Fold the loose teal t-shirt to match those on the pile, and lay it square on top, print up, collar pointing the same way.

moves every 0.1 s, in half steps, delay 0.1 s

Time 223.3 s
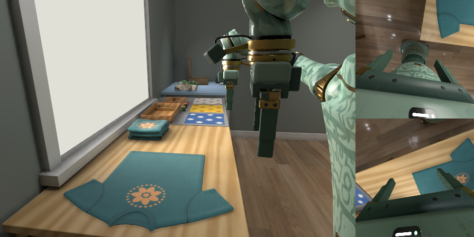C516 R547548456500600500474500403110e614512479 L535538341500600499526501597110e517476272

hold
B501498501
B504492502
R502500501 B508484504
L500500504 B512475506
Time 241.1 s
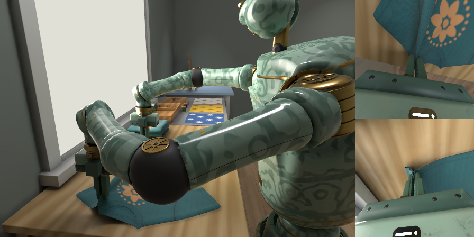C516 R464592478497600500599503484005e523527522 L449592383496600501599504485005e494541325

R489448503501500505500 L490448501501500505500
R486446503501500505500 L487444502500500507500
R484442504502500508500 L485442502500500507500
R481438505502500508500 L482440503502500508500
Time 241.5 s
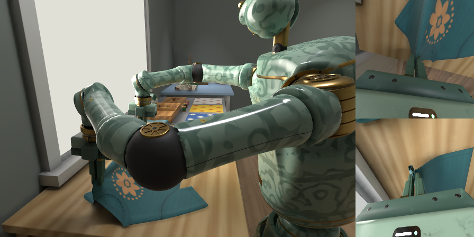C516 R461581478492600501598508484005e524522522 L447581383491600501598509485005e494535324

R476436504501500510500 L476436504501500510500
R474434505503500511500 L474434505502500513500
R471436506503500511500 L472434504502500513500
R471436506503500511500 L470436503502500513500
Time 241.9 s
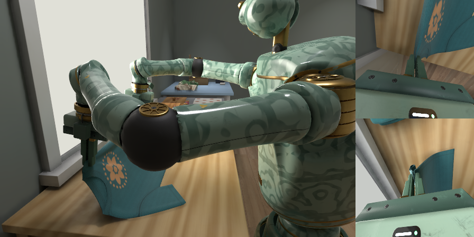C516 R456568479485599503598515485005e523516521 L441568384484599503598516485005e492528326

R469436505502500513500 L469438505502500513500
R468438506502500513500 L468438506503500511500
R470442507503500511500 L469442505501500510500
R468446506503500511500 L467444504500500512500
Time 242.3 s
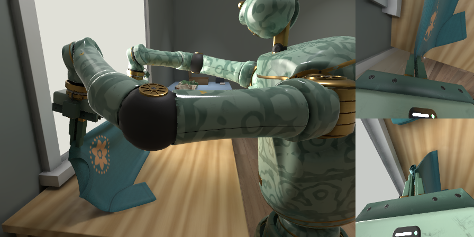C516 R449555480477597503596523485005e522511519 L434555385476597504596524485005e491522329

R466448505503500511500 L466446505502500513500
R466448505503500511500 L466450505503500511500
R465448507503500511500 L466452505503500511500
R465452507503500511500 L466452505501500510500
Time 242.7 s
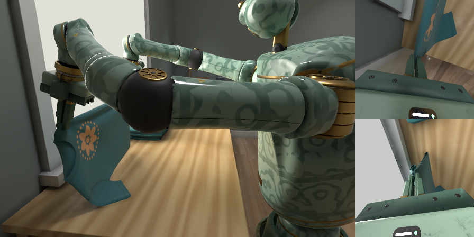C516 R441544481470595505594531485005e521507515 L427544386469595505594532486005e490517333

R465456507503500511500 L465454507501500510500
R465458507503500511500 L464456506501500510500
R464458506503500511500 L464460506503500511500
R465462507501500510500 L465462507503500511500
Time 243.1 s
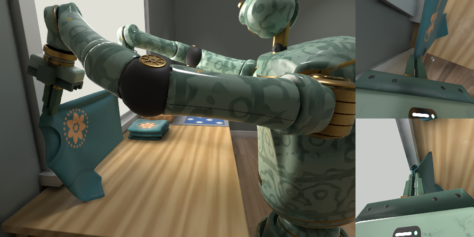C516 R434535483463593506592537486005e518504510 L419535387463593506592538486005e489513340

R465464507501500510500 L466464505501500510500
R466466505502502508500 L466466505501500510500
R468468506502502508500 L469470505501498510500
R471472506502500508500 L469472505501498510500
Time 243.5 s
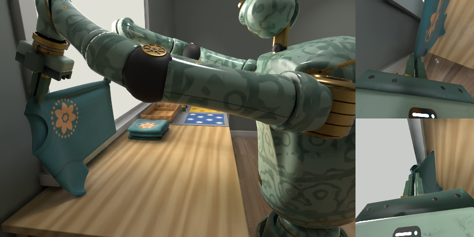C516 R426528484458590507589543486005e515502502 L411528389457590507589544486005e489509347

R473474507502500508500 L471472506500500507500
R474476505502500508500 L474476505500500507500
R475478503 L476480504500500507500
R477480503501500505500 L479482504
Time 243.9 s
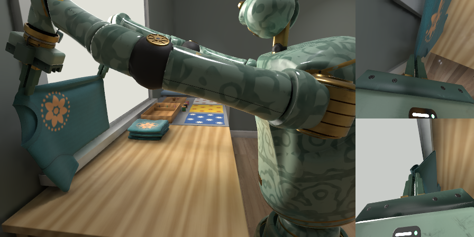C516 R420523485453588507587547486005e513500494 L405522389453588507587548487005e490504355

R483484501501500505500 L482484503501500505500
R491490504
hold
hold
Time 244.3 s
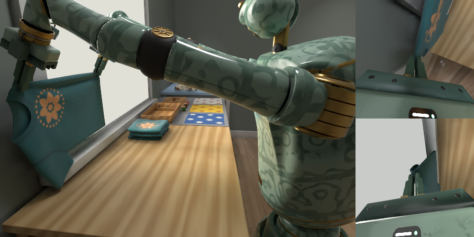C516 R417521486451587507586549486005e511498485 L402520390451587508586550487005e492501362

hold
hold
hold
hold
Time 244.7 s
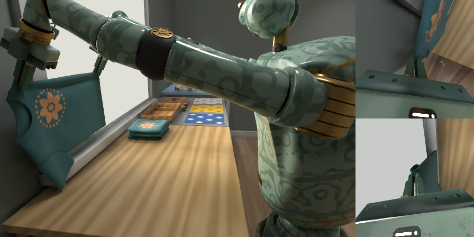C516 R416520486451587508586549487005e511498485 L402520390450586508585550487005e492501362

hold
hold
hold
hold
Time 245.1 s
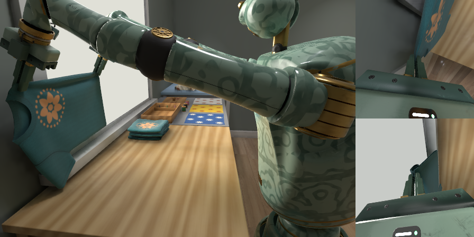C516 R416521486451587508586549487005e511498485 L402520390450586508585550487005e492501361

hold
hold
hold
hold
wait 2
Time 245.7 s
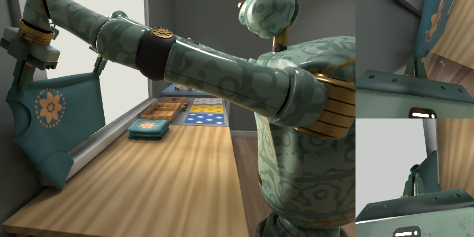C516 R416521486451587508586549487005e511498485 L402520390450586508585550487005e492501361

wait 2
R509500501 L506500501
R516504500 L513504501
R521508504502500501500 L520506502
R524510503e519502558 L523510500
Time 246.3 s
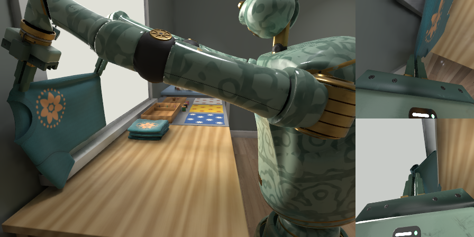C516 R418521486451587508586549487005e512499490 L403521390450586508585550487005e491503359

R527512502 L525512501
R529512502499500502500 L528514500
R531516503 L529514502
R531518503 L531518503
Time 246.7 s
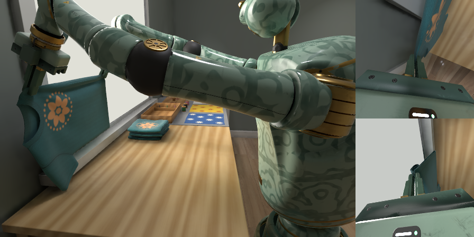C516 R423524486450586508585551487005e516500502 L408524391450586508585551487005e490507350

R535520500 L534520502
R538522499 L536522498
R539526501 L539522498
R540528499 L540526499498500499500
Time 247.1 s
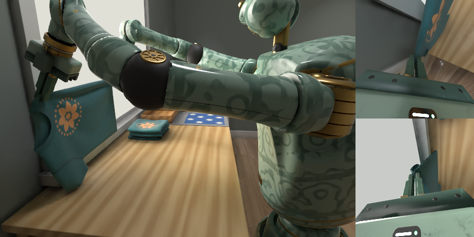C516 R430528486450586508585551487005e520502512 L415528391450586508585551487005e489511342

R544530496 L542530497
R545534495 L544534496
R545538495 L546538493
R548542494499500497500 L548540494499500497500
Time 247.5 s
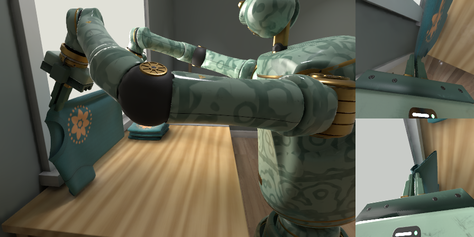C516 R438535486450586508585551487005e526505520 L423535391450586507585551486005e490516334

R551546493 L549544492500500496500
R551548493499500497500 L552546492
R552548492499500497500 L553550490499500497500
R552550492500500496500 L552552492499500497500
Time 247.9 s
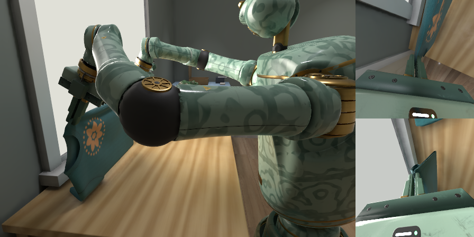C516 R449544485451587508586550487005e531508527 L434544390451587507586549487005e492521326

R554554493e523514523 L554552493500500496500
R552552492499500497500e521512520 L554550493
R555552491499500497500 L553552490498500496500
R553550490499500497500 L553550490
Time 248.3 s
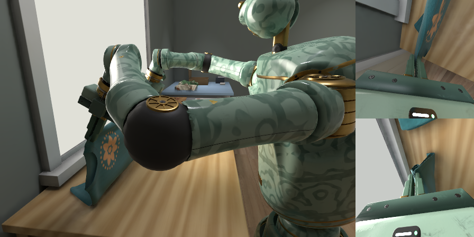C516 R460556483452588508587548486005e536512532 L445555388453588507587548487005e495526319

R552552492 L553552490499500497500
R549550492499500497500 L550552491499500497500
R550550491 L550552491
R550550491499500497500 L549550492499500497500
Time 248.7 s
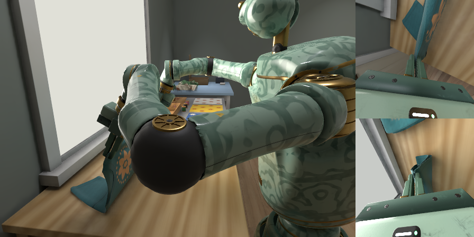C516 R470567482454588507587547486005e540516536 L456566386454588507587547486005e498530314

R549550492 L549548492
R546548493499500497500 L547548491499500497500
R546546490 L547546491499500497500
R545544492501500498500 L546544490499500497500
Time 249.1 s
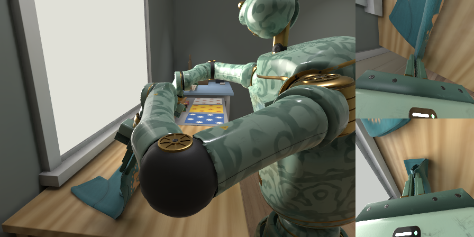C516 R481577480455589507588546486005e543521539 L466577385455589506588546486005e501535310

R545542492501500498500 L545542492499500497500
R542540493499500497500 L542540493499500497500
R541538494499500497500 L539538493499500497500
R539534493499500497500 L537536492499500497500
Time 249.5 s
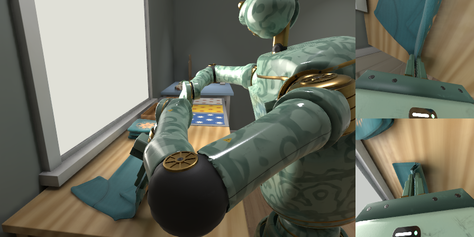C516 R490586479456590507589544486005e545525540 L475586383456590506589544486005e503540308

R536532494 L536532494499500497500
R534532495499500497500 L535530493
R531530495 L532530494499500497500
R529526494501500498500 L529528494
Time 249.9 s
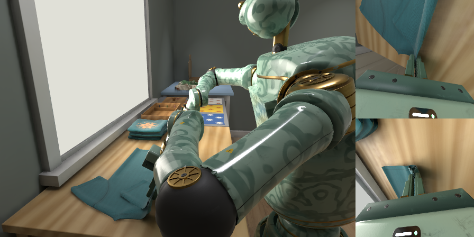C516 R497594478458590507589543486005e546529541 L483593382458591506589542486005e505544307

R526522495501500498500 L526524495
R526520495e500506500 L526520495499500497500
R523520497499500497500 L524518496
R518516497 L518516497
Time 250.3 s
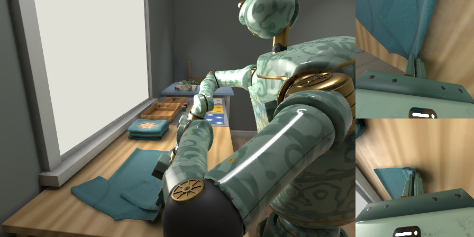C516 R503599477459591507590542486005e547532541 L489599381459591506590541486005e507547306

R511508497
R505502499 L505502499
hold
hold
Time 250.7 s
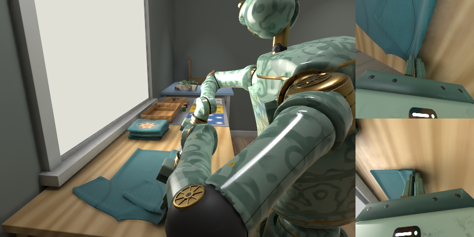C516 R506601476460591507590541486005e547533541 L491601381460591506590541486005e508549306

hold
R515500498500500493500 L515500498498500492500
R531500495498500485500 L529502494498500485500
R536500494497500482500 L536502494497500482500
R534500495497500482500 L535500493497500482500
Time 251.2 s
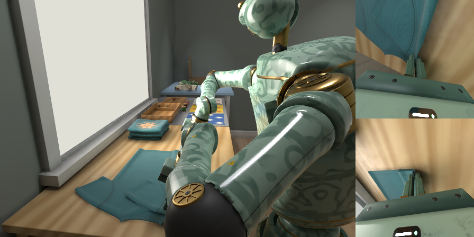C516 R509602476464593506592536486005e547533541 L494601380465593505592536486005e508548306

R529500494496500484500 L531500495498500485500
R525500494498500485500 L526500495498500485500
R522500495498500487500 L524500496498500487500
R520500498498500487503 L519500495497500489504
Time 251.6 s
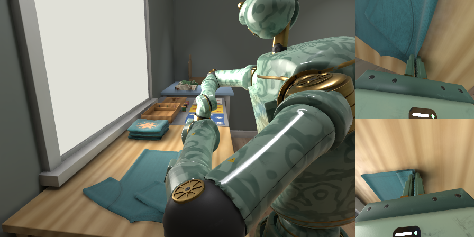C516 R515602475476597504596524485005e547531541 L500601379476597504596524485005e507547306

R517498499497500489500 L517500499499500490500
R513498498498500492513 L514500499498500492511
R511498497499500495500 L511498497499500495500
R511498497499500495509 L511496497499500495510
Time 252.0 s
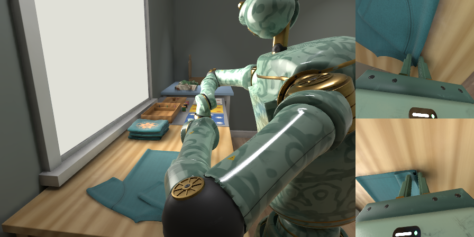C516 R518602474483599503597517485019e547531541 L504602379483599503597517485018e507546306

R510496499499500495500 L510496499499500495500
R510494499500500493503 L510494499500500493503
R514490497499500490500 L511490497499500490500
R519484495498500487503 L514484497497500486503
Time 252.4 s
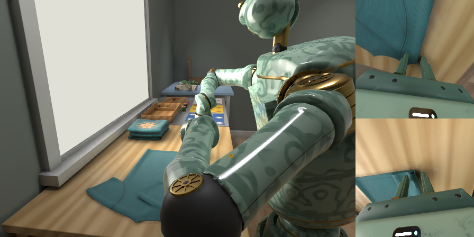C516 R520601474488599502598512485031e547530541 L506601379487599502598513485031e506545306

R516478496497500486500 L514478497497500486500
R513476498498500487500 L513476498498500487500
R507482500498500492500 L508484498
L503494499
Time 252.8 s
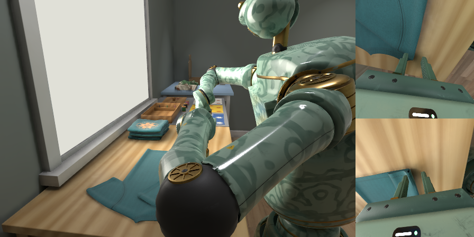C516 R523597473497600501599503485034e547527541 L509597378497600500599503485034e505541306

hold
hold
hold
R493484500501500498503 L493484503499500497503
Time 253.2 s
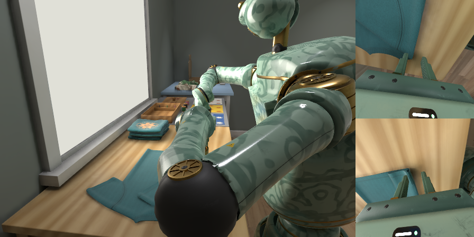C516 R524596473498600500599502485034e547526541 L509596378498600500599502485034e505541306

R483470501501500498505 L485468510499500497504
R469462505501500498500 L473460514499500497500
R461462507 L463460515
R454468507 L456468518
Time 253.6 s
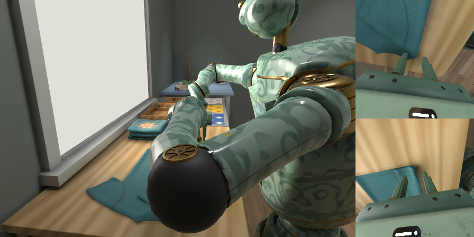C516 R519590474499600501599501485039e546523541 L504590380500600500599500485038e503537308

R454478507 L454478519
R455488508 L453488520
R458494507500500500500 L453494520500500500503
R458498507 L452500522
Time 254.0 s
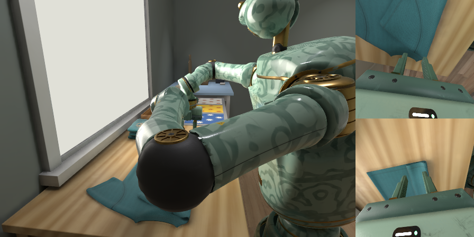C516 R509586475500600501599500485039e544520539 L494586384500600500599500485039e500533312

R458500507 L450500521
R458500507 L449500523
R458500507500500500503 L445500525
R455502508 L442502526
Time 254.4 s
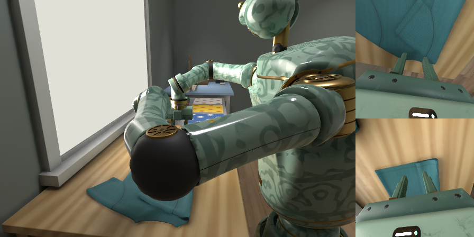C516 R500586477500600501599500485041e540520537 L483586388501600500599499485041e497534317

R455502508 L440502526
R455502508 L438504525
R455504508 L437504527e488516542
R454506510 L433506530502500501500
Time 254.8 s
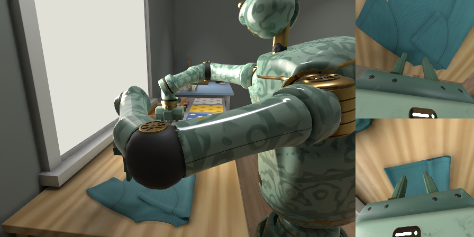C516 R490587478501600501599499485042e536521534 L470587394501600499599499485041e493535325

R453506509 L430506530
R453508509 L427510531
R451510508 L424510533
R451510508 L423512535
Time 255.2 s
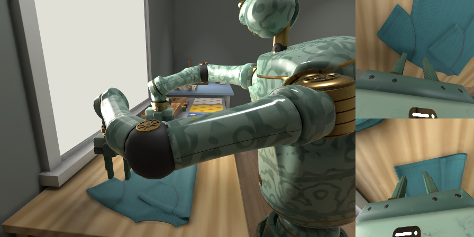C516 R480589480501600500599499485042e532523531 L455589400501600500599499485041e490538336

R451512508 L420514536
R453514509 L420516536
R454516510 L423516535
R470510507 L449512523
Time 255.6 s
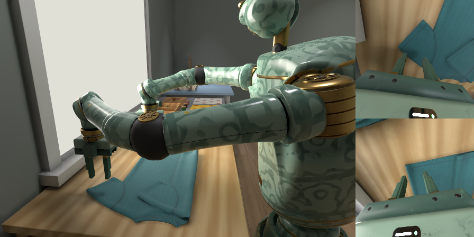C516 R469592482501600500599500485042e527525526 L437592407502600500599499485041e489538354

R487504502 L480504509
hold
L498498499499500502500
L500500500
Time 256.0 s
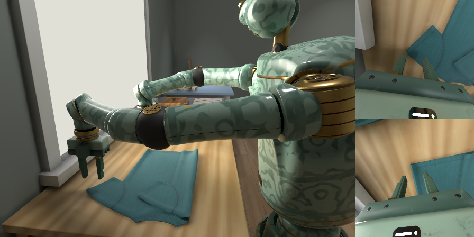C516 R466593482500600501599500485042e525527524 L433593409500600500599500485041e490537365

R502498501
hold
hold
hold
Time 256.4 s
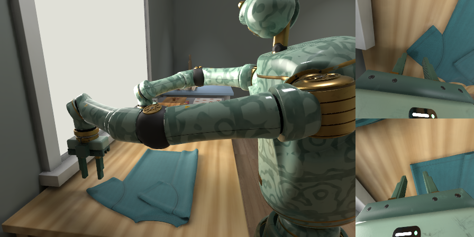C516 R466593482500600501599500485042e525527524 L433593409500600500599500485041e490537365

R502510501500500500497 L503508499
R504522500 L504520498
R504534500 L505532496
R504536500500500500496e500514500 L505534496502500501500
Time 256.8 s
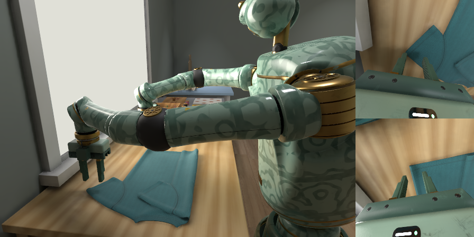C516 R467596482500600501599500485039e525528524 L433596409500600500599500485041e490538365

R504534500e500512500 L505532496
R504526500 L503526495
R504514500 L504514498
R502504501
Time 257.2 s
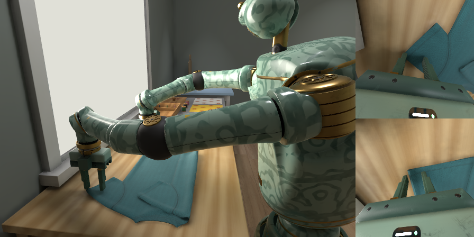C516 R467603482500600500599500485035e525531524 L434603408500600500599500485041e490543363

hold
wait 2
R501502498 L502502501
R501504498 L502504501
R501504498 L500506500
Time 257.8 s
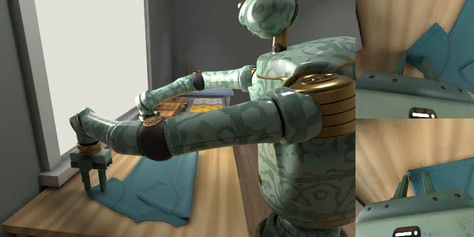C516 R467604482500600500599500485035e525532524 L434604408500600500599500485041e490543363

R503504499500500500496 L501504498500500500495
R504506500 L504504498
R505506499500500500495 L505504499500500500493
R505504499 L507504500
